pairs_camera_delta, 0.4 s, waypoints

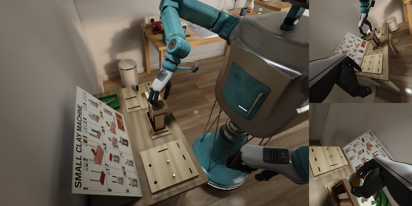R 27 -11 650, 2 68 73, -74 51 -45, 38, tips 15 20 124, 24 73 125, 6 73 125. L 234 176 395, 3 69 73, 90 30 -32, 35, tips 15 -12 125, 15 -81 126, 7 -43 74. Base. Camera 667, -3 -69 -72

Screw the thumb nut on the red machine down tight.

R: position x=-1 y=+2 z=+1 rotation rx=-1.3 ry=-24.6 rz=-26.4 grip=+1 thumb thumb_x=+0 thumb_y=+0 thumb_z=+0 index index_x=+0 index_y=+0 index_z=+0 middle middle_x=+0 middle_y=-1 middle_z=+0 | L: position x=+0 y=+0 z=+0 grip=+1 thumb thumb_x=+0 thumb_y=+0 thumb_z=+0 index index_x=+0 index_y=+0 index_z=+0 middle middle_x=+0 middle_y=+0 middle_z=+0 | base forward=+0 left=+0 turn_left=+0.0
